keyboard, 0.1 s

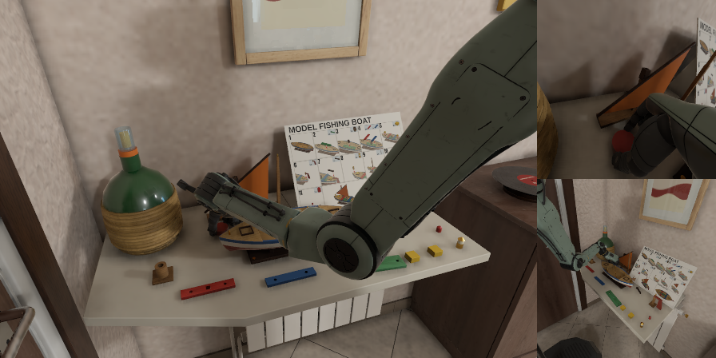R -161 551 780, -33 93 19, 52 1 86, 26, tips 21 24 149, 20 85 150, 8 52 80, -13 49 72. Camera 569, -2 46 89, 100 3 0

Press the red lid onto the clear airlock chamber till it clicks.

> a1 r1 x15
